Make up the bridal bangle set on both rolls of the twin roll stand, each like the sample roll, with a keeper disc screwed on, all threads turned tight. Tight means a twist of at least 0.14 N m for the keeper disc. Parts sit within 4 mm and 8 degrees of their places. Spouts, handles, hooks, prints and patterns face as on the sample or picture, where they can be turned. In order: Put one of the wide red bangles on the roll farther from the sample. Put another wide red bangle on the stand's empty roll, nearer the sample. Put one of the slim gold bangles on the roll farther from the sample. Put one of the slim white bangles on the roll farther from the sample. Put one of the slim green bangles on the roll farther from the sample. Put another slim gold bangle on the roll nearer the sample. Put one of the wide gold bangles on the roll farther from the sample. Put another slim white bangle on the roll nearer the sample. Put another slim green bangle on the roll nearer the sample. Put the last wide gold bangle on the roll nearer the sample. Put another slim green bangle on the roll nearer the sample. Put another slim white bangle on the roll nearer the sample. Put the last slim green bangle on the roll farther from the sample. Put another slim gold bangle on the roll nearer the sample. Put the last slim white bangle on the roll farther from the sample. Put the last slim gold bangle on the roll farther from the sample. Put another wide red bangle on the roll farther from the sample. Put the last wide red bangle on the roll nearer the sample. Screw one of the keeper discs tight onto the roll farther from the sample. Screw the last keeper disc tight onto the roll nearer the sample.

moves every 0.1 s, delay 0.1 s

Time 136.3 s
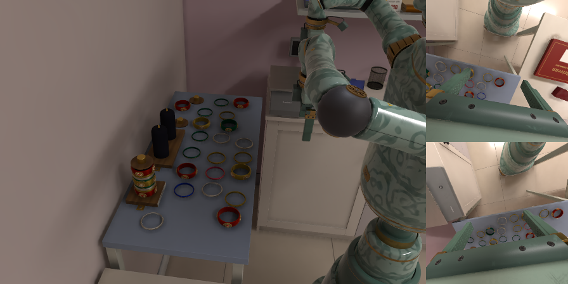C535 R584634549500600500486500401110e641590592 L564643467500600500486500401110e558586394

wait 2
L498502499501502500500
L495505499502505501500
L491509498503508502500
R501499499 L488512496504511503500e497514489
L486516495504514503500e497517486
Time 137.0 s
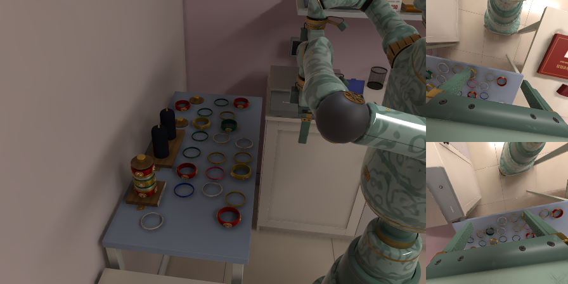C535 R584634549500600500486500401110e641590592 L562645467499600503479503402110e557590392

L483520493505516504500e497523483
Re500502501 L480523492505519506500e497529480
L478526489505522508500e499534478
R500500500 L478529487505523510500e502535475
L478534484503525512500
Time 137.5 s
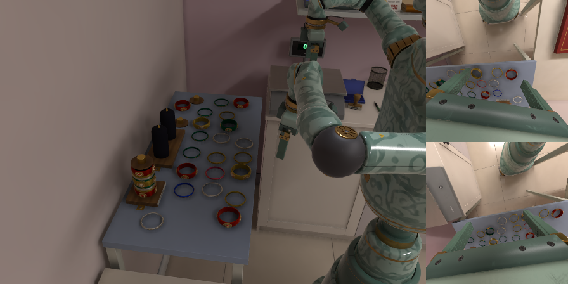C535 R584634549500600500486500401110e641590592 L552656463493599514448508415110e556603383

L478535480502527514500
L480537476500528515500
L482538472497529517500
L485538469494530519500e522537468
L488538465491530520500e526536467
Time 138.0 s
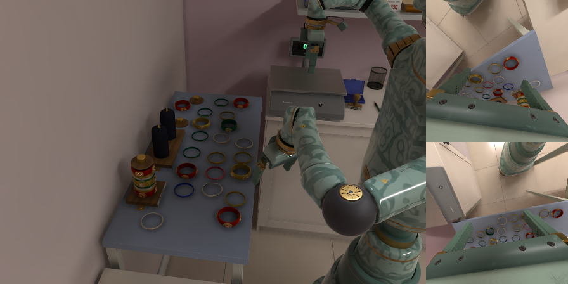C535 R584634549501600500486500401110e641591592 L540676452477594524413492451110e561624367

L492537461488531520500e530532467
L496534459484532521500e533527468
L500531458481532521500e535522469
L504528458479531520500e536517471
L508524458477531518500e537512472
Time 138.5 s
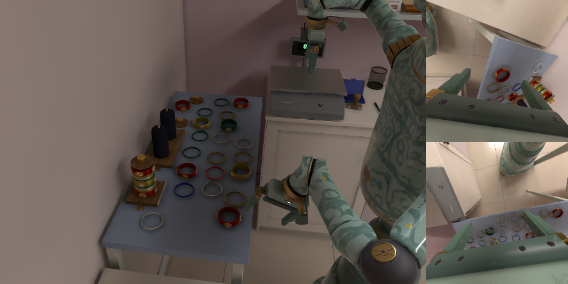C535 R584634549500600500486500401110e641591592 L536695432456587522413453511110e577640349

L511519459474532517500e536507474
L513514462473531516500e534503477
L515511465473529515500e532499479
L516508469474528513500e529496481
L516505473475527512500e526494484
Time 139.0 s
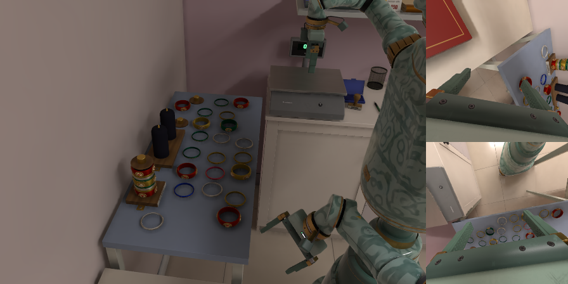C535 R584634549501600500486500401110e641590592 L541705410439578514456451575110e596643335

L515502477476525510500e523492486
L514500481478522509500e519491489
L512499485481519507500e516492491
L511499488484516506500
L509499491487513505500
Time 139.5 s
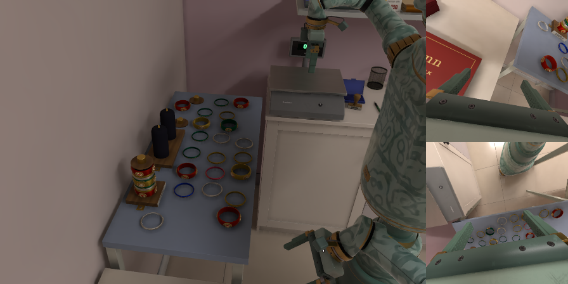C535 R585634549500600500486500401110e641590592 L549706399430571512502484599110e607639328

L507499494491509503500
L505499497495505501500
L502499499498502501500
hold
hold
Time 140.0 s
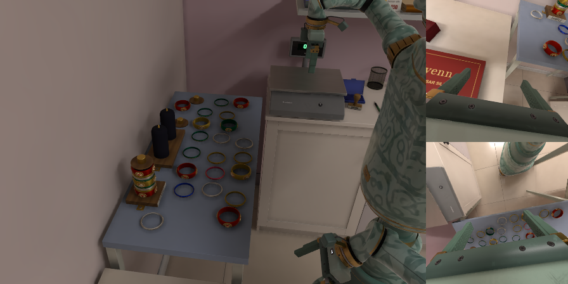C535 R584634549501600500486500401110e641590592 L552706396428568513517500598110e610636326

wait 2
R499500500501499500500
R497500501502498501500
R496501501502496502500
R494502501503495502500
R492502502505494503500
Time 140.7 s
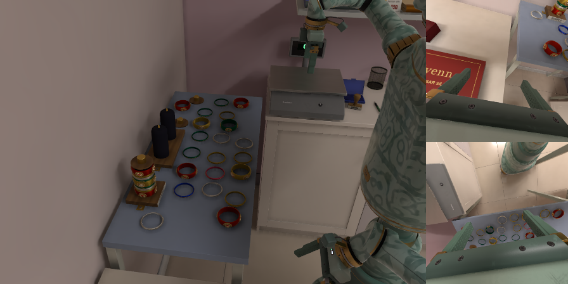C535 R583634549499600502490502401110e640590592 L552706396428568513517500599110e610636326

R490502502506492504500e491502499
R488503501506490504500e489506500
R486504501506489504500e488505499
R484504500507488505500e487504498
R482503498508486506500e486504498
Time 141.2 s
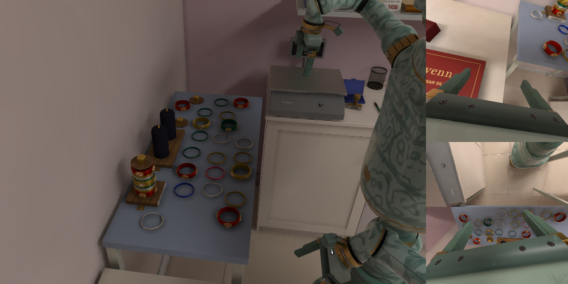C535 R577636550492599512505513401110e635591591 L552706396428568513517500599110e610636326

R481503497508485506500e485506498
R479503496508484507500e484510498
R478503494508484507500e483512498
R477503492508483508500e482515497
R475503490508482509500e483515497
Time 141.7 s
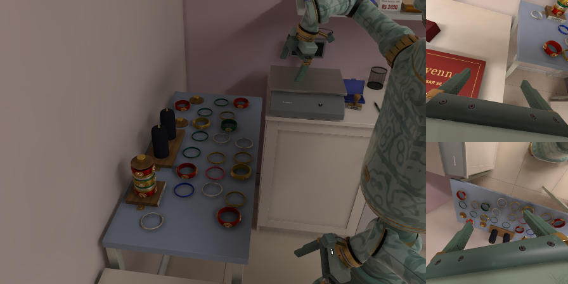C535 R566638548476595522530529409110e627595590 L552706396428568513517500599110e610636326

R475503488507482509500e483520497
R476502486507483509500e483523497 Le500500500
R476502486507484510500e485526496 Le499500500
R477500486506484511500e488529497
R479500488505485511500e490531495
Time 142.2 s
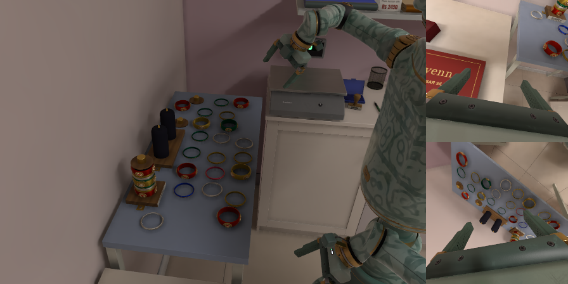C535 R553639542454585524551547428110e617606588 L552706396428568513517500599110e610636326

R480499490505487512500e493532495
R482499493505490512500e495535495 Le503502500
R484500496505492512500e498538494
R486501500506493511500e501540493
R487503502507494510500e502543490
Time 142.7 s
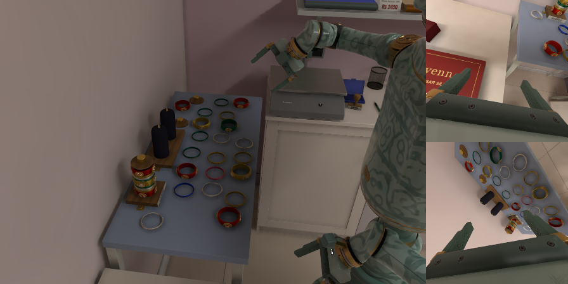C535 R542639537433571519553565445110e613624586 L552706396428568513517500598110e610636326

R489508503509495508500e503546486
R492515503511495505500e504549481
R495522504513496502500e507553477
R500529506514497500500e512555472
R505535509514499497500e519555468
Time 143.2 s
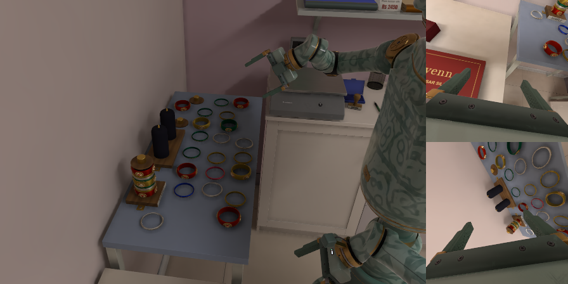C535 R537645539423559523550579464110e615649577 L552706396428568513517500599110e610636326

R511540513514501493500e525552464
R518544518514503490500e530547462
R526547521514504487500e535543462
R534548523514505484500e537537461
R540547524514507482500e539530461
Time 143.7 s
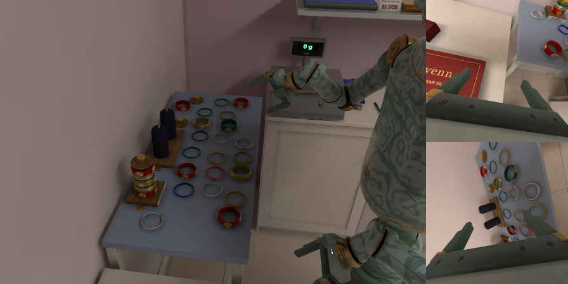C535 R544666547432562539561577483110e629675559 L552706396428568513517500598110e610636326

R546546524513507480500e540524462
R551543523511507478500e540518463
R555540521510506477500e539513464
R556535519509506477500e537508467
R556530516508506477500e534505469
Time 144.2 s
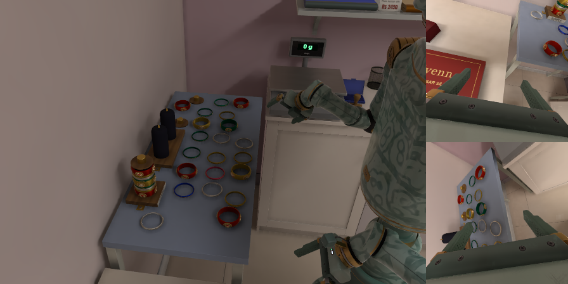C535 R570690560464571560585552489110e651686539 L552706396428568513517500599110e610636326

R555525513507505478500e531502471
R552520510505504479500e528500475
R546515507504504481500e523498478
R540512505504503484500e519497481
R532508503503502487500e515497485
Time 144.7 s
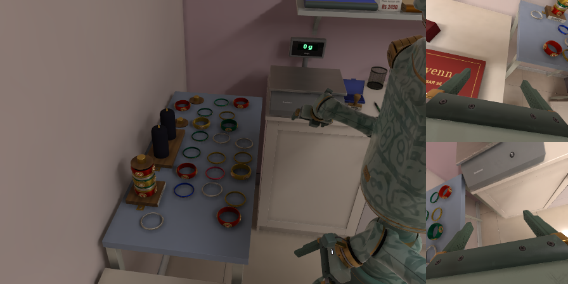C535 R599703567498571570597517485110e668687525 L552706396428568513517500599110e610636326

R526505502501502489500e511498488
R518503502501502492500e507498492
R510502501e504499495
R503501500
R500500500500500500500
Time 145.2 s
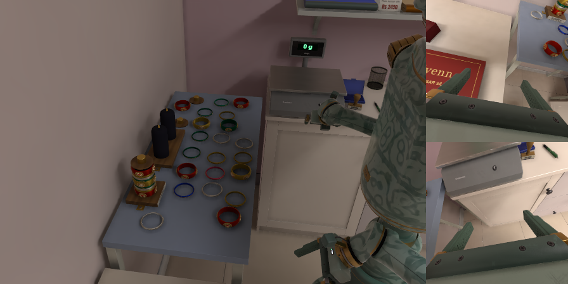C535 R611706568512568572598500483110e674686520 L552706396428568513517500599110e610636326

hold
hold
hold
B502497501
B507491503
B512484506
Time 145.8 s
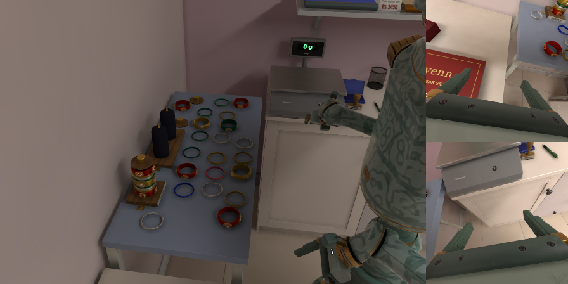C535 R611705569512568572599500483110e674686520 L552706396428568513517500599110e610636326

R499501502 B517478508
B521472510
B526467512
B529463513
B532459514
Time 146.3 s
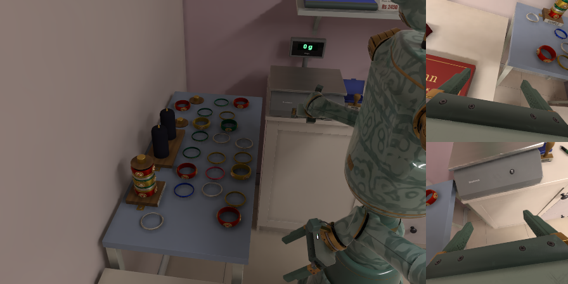C535 R600705581510568573599500486110e664686535 L546706406427568510514500599110e606636339

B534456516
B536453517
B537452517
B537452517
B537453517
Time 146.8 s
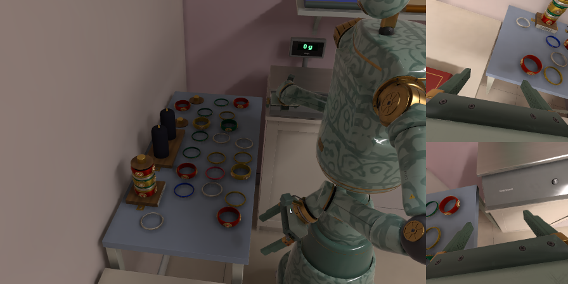C535 R574706606505568573600500492110e643686562 L532706429427568506507500600110e598636363

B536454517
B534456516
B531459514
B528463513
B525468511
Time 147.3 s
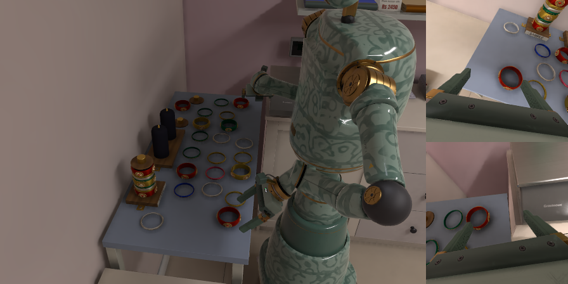C535 R552706626501568573600500498110e621686587 L519706446427568501502500600110e588636386

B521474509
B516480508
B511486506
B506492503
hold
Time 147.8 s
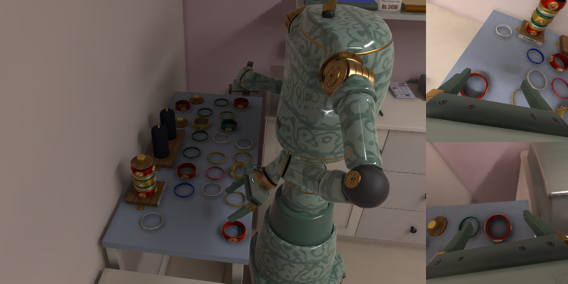C535 R537706637499568573600500501110e608686601 L511706457427568499498500600110e582636398

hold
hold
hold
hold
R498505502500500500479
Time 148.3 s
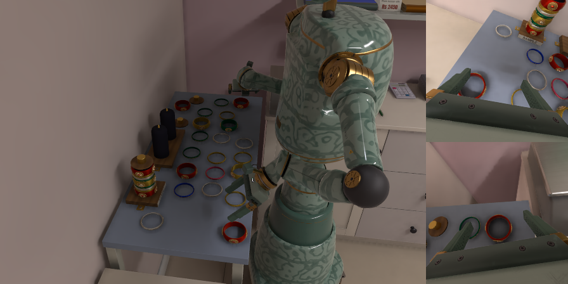C535 R537706637499568573600500501110e608686601 L511706457427568499498500600110e581636399

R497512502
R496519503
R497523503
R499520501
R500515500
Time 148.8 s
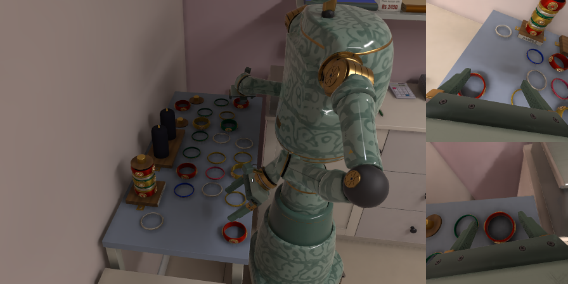C535 R535714638499568573600500501089e607685604 L511706457427568499499500600110e581636399

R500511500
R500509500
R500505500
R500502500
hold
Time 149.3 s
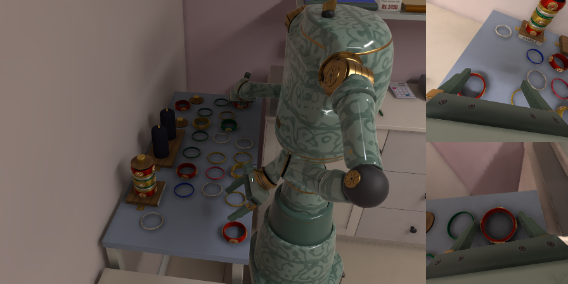C535 R535719638499568573600500501089e608685606 L511706457427568499498500600110e581636399

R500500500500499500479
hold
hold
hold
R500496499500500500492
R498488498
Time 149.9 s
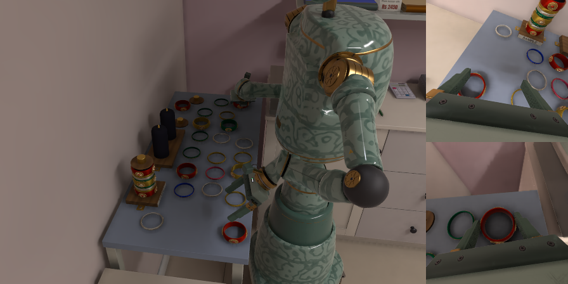C535 R535719638498568573600500502073e608685606 L511706457427568499498500600110e581636399

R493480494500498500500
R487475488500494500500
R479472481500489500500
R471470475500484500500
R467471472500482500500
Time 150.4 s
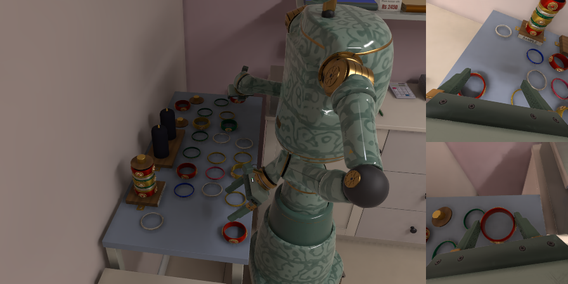C535 R530709633492568572599500511073e604686603 L511706457427568499498500600110e581636399

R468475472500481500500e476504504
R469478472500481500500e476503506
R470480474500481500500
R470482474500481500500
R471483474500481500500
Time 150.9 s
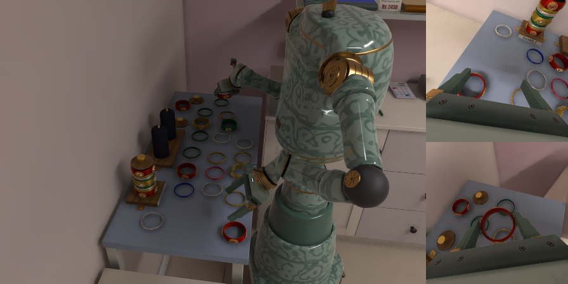C535 R512695618468568566590500544073e592689605 L511706457427568499498500600110e581636399

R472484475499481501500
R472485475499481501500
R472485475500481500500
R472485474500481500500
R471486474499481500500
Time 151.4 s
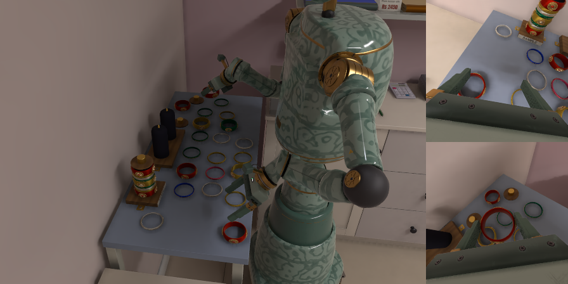C535 R498688606449568552571500570073e579689607 L511706457427568499498500600110e581636399

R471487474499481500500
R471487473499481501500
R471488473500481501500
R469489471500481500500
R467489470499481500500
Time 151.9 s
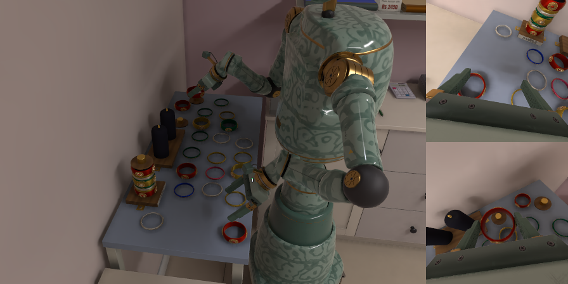C535 R481680590433568529539500592073e564685610 L511706457427568499498500600110e581636399

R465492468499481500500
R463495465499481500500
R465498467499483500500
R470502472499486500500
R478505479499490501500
